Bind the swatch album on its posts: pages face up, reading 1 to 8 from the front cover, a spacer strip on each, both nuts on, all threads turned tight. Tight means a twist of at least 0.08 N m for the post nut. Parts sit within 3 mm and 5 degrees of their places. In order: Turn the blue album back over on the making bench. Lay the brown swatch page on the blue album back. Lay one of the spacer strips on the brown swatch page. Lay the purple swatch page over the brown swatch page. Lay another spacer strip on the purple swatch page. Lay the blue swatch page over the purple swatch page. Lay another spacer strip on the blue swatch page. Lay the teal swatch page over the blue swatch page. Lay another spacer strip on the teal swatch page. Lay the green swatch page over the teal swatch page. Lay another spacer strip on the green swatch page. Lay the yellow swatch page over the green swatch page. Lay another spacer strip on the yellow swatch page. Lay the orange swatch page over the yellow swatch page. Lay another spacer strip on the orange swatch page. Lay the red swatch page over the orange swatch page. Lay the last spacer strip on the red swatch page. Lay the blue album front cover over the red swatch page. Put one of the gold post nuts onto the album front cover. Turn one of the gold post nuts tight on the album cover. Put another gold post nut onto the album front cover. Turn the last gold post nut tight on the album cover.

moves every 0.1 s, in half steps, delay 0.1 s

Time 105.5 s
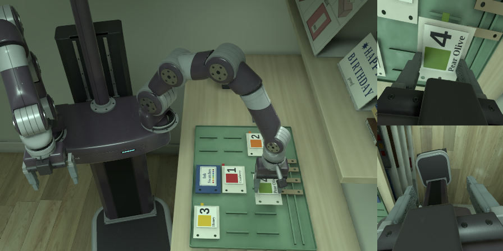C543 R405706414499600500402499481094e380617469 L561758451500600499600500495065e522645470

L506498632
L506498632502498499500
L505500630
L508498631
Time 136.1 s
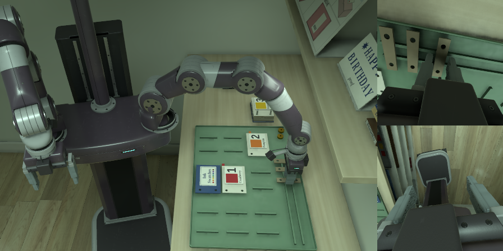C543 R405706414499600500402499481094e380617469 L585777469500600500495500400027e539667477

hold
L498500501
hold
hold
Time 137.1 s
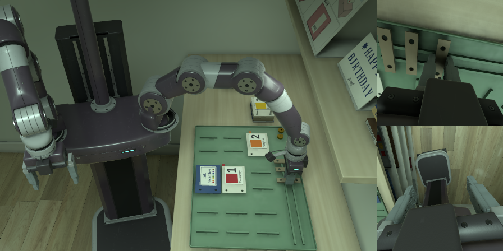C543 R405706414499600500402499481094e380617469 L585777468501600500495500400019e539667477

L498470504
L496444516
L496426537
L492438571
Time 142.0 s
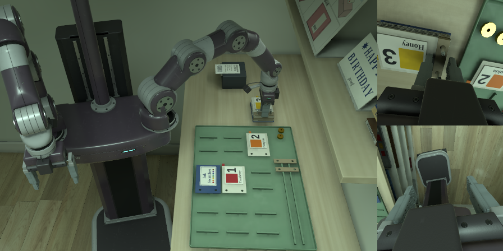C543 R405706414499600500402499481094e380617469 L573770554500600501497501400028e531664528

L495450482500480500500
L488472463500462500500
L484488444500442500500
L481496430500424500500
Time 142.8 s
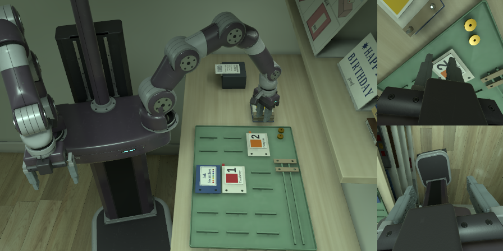C543 R405706414499600500402499481094e380617469 L568761533500600500568500427028e526651515

Re499496498 L480518424498416501500
L482528436498428501500
L485530453500446500500
L491520473499470498500
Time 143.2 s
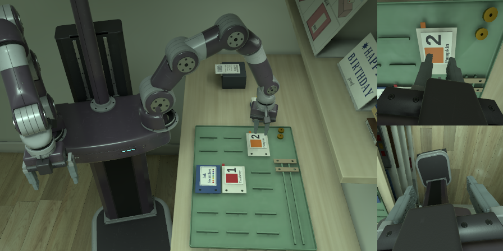C543 R405706414499600500402499481094e380617469 L564765517500600500598500481028e529649507

L495508487499488498500
hold
hold
L498498501
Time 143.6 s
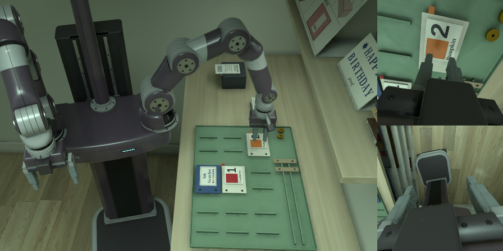C543 R405706414499600500402499481094e380617469 L563768513500600500600500495028e530650505

hold
L498504501500500500540
L497510502500500500540
L497518502500500500540
L497524502500500500516
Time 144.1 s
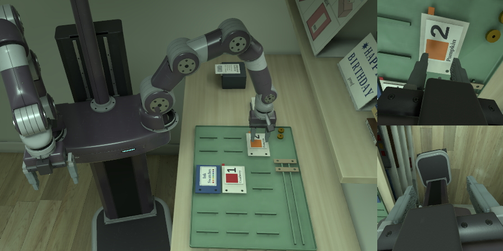C543 R405706414499600500402499481094e380617469 L563770513500600500600500495068e531652505

L497524502
L497522502
L498516501
L497512499
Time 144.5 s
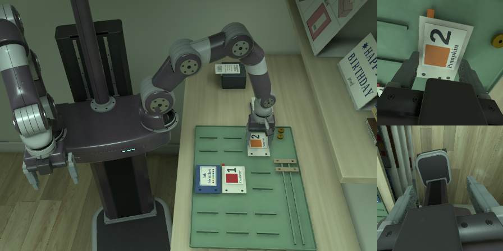C543 R405706414499600500402499481094e380617469 L563775514500600500600500495074e532655506

L499506498
hold
hold
L498498501
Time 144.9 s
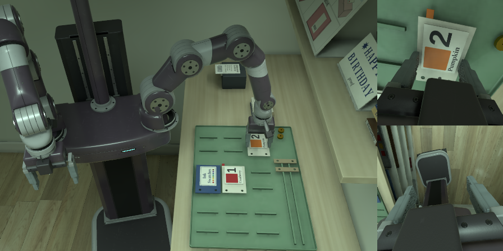C543 R405706414499600500402499481094e380617469 L563777513500600500600500495074e533657506

hold
L498498501500500500488
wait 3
L499492498
L499482498
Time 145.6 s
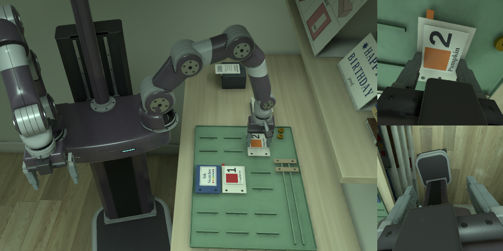C543 R405706414499600500402499481094e380617469 L563777514500600500600500495065e533656506

L499462507
L499436519
L499428542
L502438572500498500500
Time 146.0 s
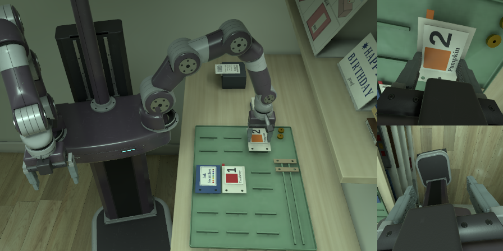C543 R405706414499600500402499481094e380617469 L563769515500600500600500495065e530651507

L505460598
L510480614
L509496621
L508502622
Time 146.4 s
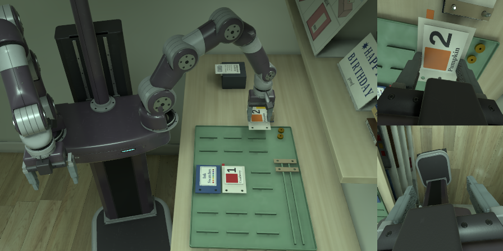C543 R405706414499600500402499481094e380617468 L565760539501600500600499496065e525649521

L505504614502498499500
L504506597
L503506570
L502506540
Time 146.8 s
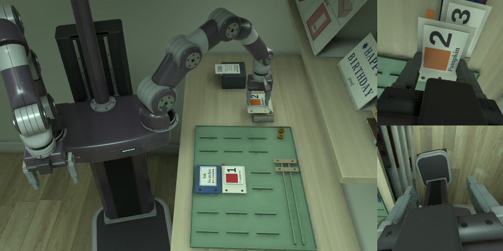C543 R405706414499600500402499481094e380617469 L566761562500600499600500497065e524657532

L500504516
L500500504
hold
hold
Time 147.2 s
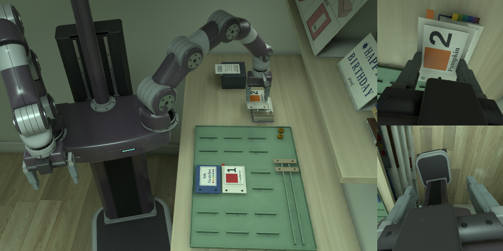C543 R405706414499600500402499481094e380617469 L566762566501600500600499496065e525658534

hold
hold
L498498497
L499498494
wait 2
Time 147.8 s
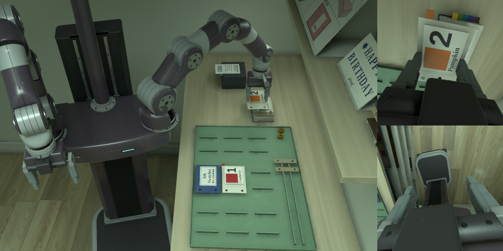C543 R405706414499600500402499481094e380617469 L566762565501600500600499496065e525658533

hold
L513500499
L527502499
L531502498499500503500
L528502500
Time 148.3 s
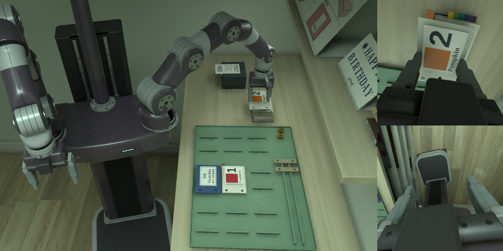C543 R405706414499600500402499481094e380617469 L569762565500600500600500497065e526660533

L516504500
L506504499
L501504497
L499506498
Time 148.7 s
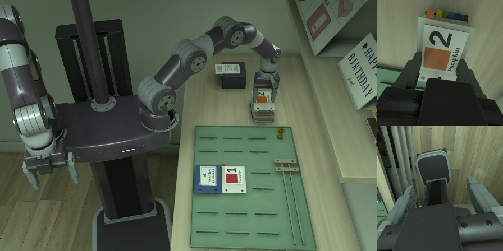C543 R405706414499600500402499481094e380617469 L573764565499600500600501497065e529664533

L499514498
L499518498
L499518498
L497518499
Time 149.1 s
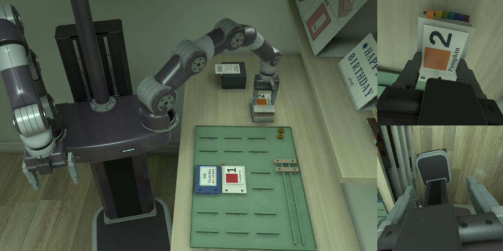C543 R405706414499600500402499481094e380617469 L574767565499600500600501496065e530667534

L497514499
L497508499
L499502498
hold
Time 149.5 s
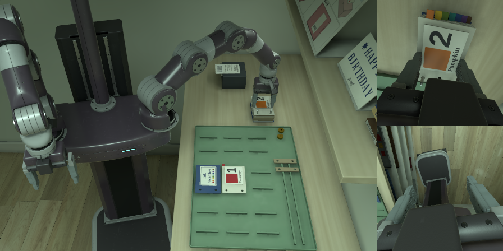C543 R405706414499600500402499481094e380617469 L573770565499600500600501496065e530668534

hold
L499500498500500500509
hold
hold
hold
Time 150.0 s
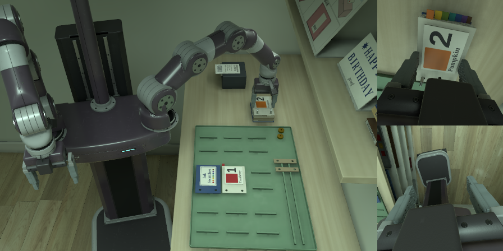C543 R405706414499600500402499481094e380617469 L573771565499600500600501497074e530668534

L499490498
L499478498
L499462494500504500500
L499450482500508500500
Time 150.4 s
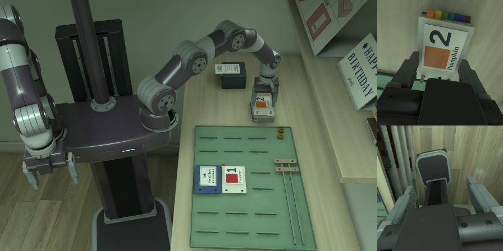C543 R405706414499600500402499481094e380617469 L574768565499600500600501496074e530665533

L504456459500522500500
L508478424500540500500
L512492396500554500500
L516498378500564500500
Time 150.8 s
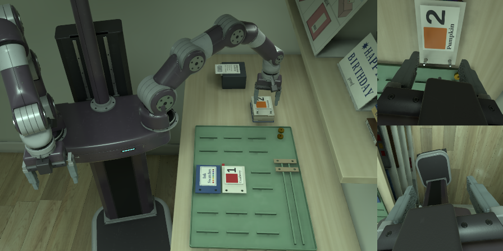C543 R405706414499600500402499481094e380617469 L575761553500600501597500474074e530657524

L515498369498570501500
L514498368498570501500
L513500370497570499500
L516500371497570499500
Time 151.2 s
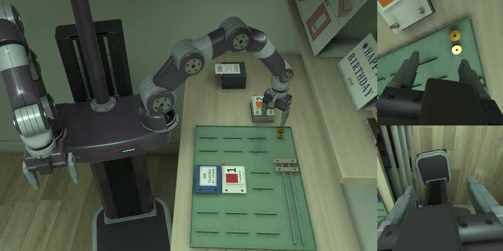C543 R405706414499600500402499481094e380617469 L579761525500600501570501429074e533653508

L517506368497572499500
L516518367497572499500
L515526376498566501500
L513530389498560501500
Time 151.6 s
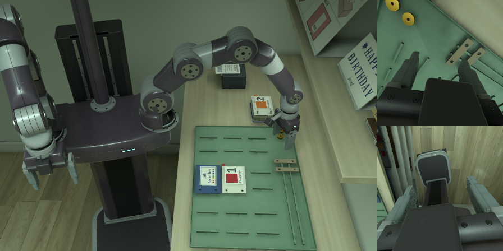C543 R405706414499600500402499481094e380617469 L583763500500600501530501405074e535654496

L510526416497544499500
L505518451497526499500
L502510480499512498500
L500502496
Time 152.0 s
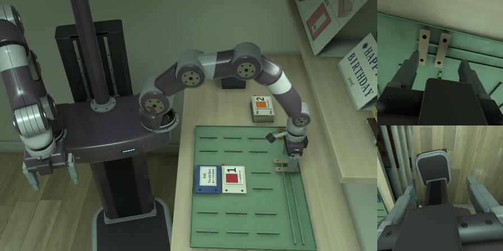C543 R405706414499600500402499481094e380617469 L586768481500600501497501400074e538660485

hold
hold
hold
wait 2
L498498504
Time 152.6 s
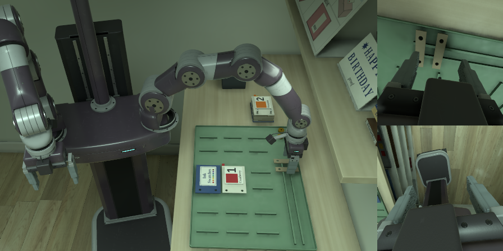C543 R405706414499600500402499481094e380617469 L586769481500600500495500400074e538660485

hold
hold
hold
L498506501500500500460
L498516501500500500460
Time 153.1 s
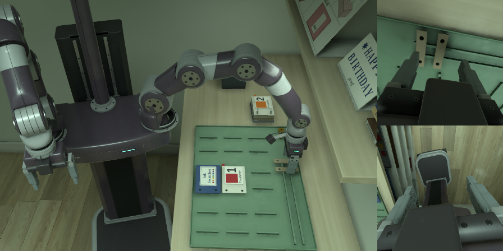C543 R405706414499600500402499481094e380617469 L586769481500600500495500400074e538661485

L498522501500500500460
L498522501500500500490
L497522502
L497520502
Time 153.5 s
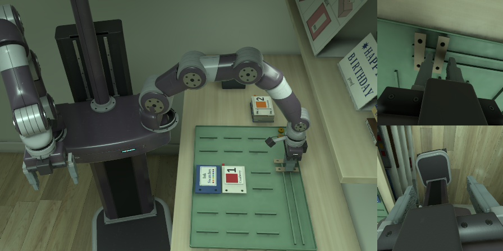C543 R405706414499600500402499481094e380617469 L586774481500600500495500400028e540665485

L498514501
L499508498
L499502498
hold
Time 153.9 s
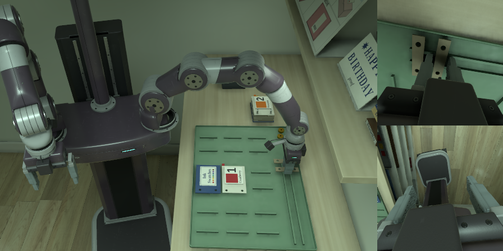C543 R405706414499600500402499481094e380617469 L586777481500600500495500400028e541667485

L498498501
hold
L498498501500500500489
hold
hold
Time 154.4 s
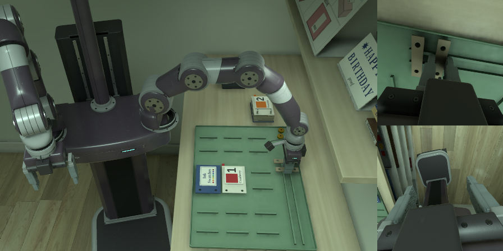C543 R405706414499600500402499481094e380617469 L586778481500600500495500400019e541667485

hold
L498496501499500498497
L498484501
L498468504
L495444519
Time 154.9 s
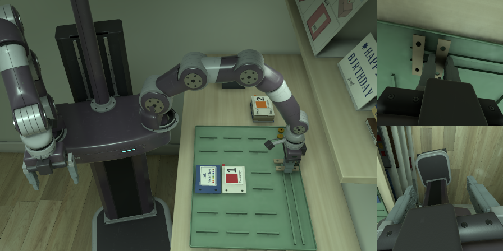C543 R405706414499600500402499481094e380617469 L586775481501600500495500400019e540666485

L492426539
L489440573
L486464605
L484486625501498502500
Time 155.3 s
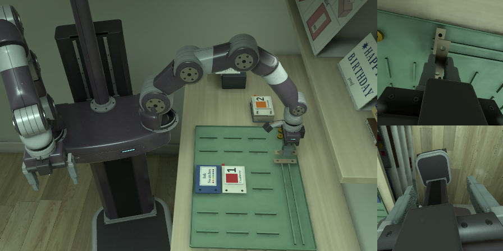C543 R405706414499600500402499481094e380617468 L584762497501600500495500400019e535655495

L482496630
L483498632
L482498630
L483500620503498501500
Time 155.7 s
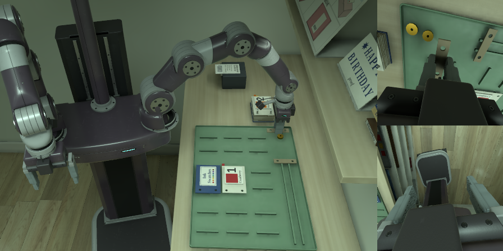C543 R405706414499600500402499481094e380617469 L580762522500600500496500400019e534654507

L486500600
L489500566
L494500533
L498498513
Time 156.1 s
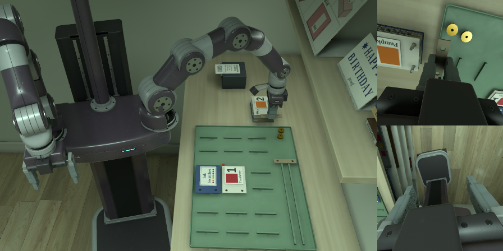C543 R405706414499600500402499481094e380617469 L578762541500600500497500400019e531657519

hold
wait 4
L499498498
hold
hold
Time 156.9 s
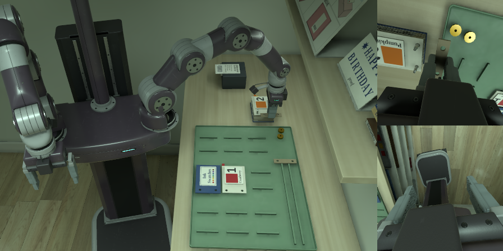C543 R405706414499600500402499481094e380617469 L578762541500600501497501400019e532657519

L494500513
L488502528
L485502538
L482502545
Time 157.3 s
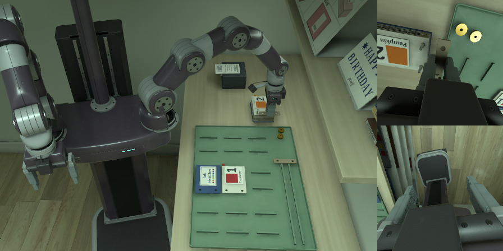C543 R405706414499600500402499481094e380617469 L576763545500600501497501400019e531658521

L483502539
L489502529
L494502517
L497502506
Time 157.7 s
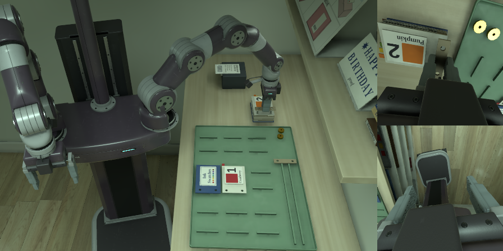C543 R405706414499600500402499481094e380617469 L574764553500600501497501400019e529659526

L497504499
L497508499
L497514499
L499516498
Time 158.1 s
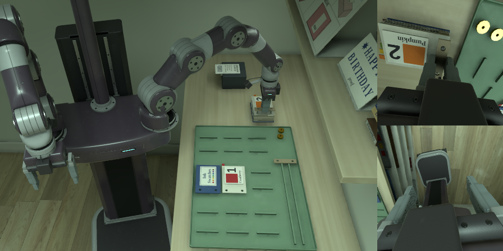C543 R405706414499600500402499481094e380617469 L573765554500600501497501400019e530660527

L499516498
L499516498
L497512499
L497508499
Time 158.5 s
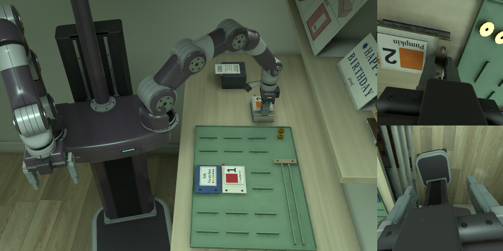C543 R405706414499600500402499481094e380617469 L573770554500600501497501400019e531663528

hold
hold
hold
L500500500499500498509
hold
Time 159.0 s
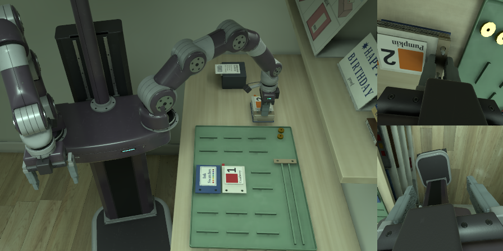C543 R405706414499600500402499481094e380617469 L573770554500600501497501400028e531664528

L499498498500500500500
hold
L499490498
L497480499
